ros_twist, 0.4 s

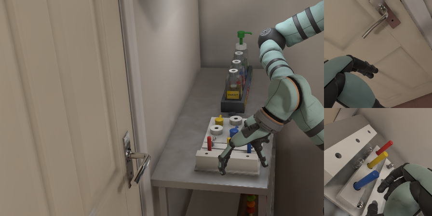R 401 -47 46, 0 0 -100, 94 -34 0, 13, tips 14 21 90, 14 57 91, 5 36 63. L 490 293 190, 0 1 -100, -100 -9 0, 81, tips 13 10 103, 18 -89 104, 3 -89 105. Base. Camera 649 1265 828, 2 -90 -44, -100 2 -7

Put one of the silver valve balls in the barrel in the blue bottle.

right_twist: {linear: {x: -0.001, y: 0.007, z: -0.101}, angular: {x: 0.21, y: -0.08, z: 0.00}}
right_gripper: {position: 0.013}
right_thumb: {thumb_x: 0.000, thumb_y: 0.000, thumb_z: 0.000}
right_index: {index_x: 0.000, index_y: 0.000, index_z: 0.000}
right_middle: {middle_x: 0.000, middle_y: 0.000, middle_z: 0.000}
left_twist: {linear: {x: 0.000, y: -0.001, z: 0.001}, angular: {x: 0.00, y: 0.00, z: 0.00}}
left_gripper: {position: 0.081}
left_thumb: {thumb_x: 0.000, thumb_y: 0.000, thumb_z: 0.000}
left_index: {index_x: 0.000, index_y: 0.000, index_z: 0.000}
left_middle: {middle_x: 0.000, middle_y: 0.000, middle_z: 0.000}
cmd_vel: {linear: {x: 0.000, y: 0.000}, angular: {z: 0.000}}
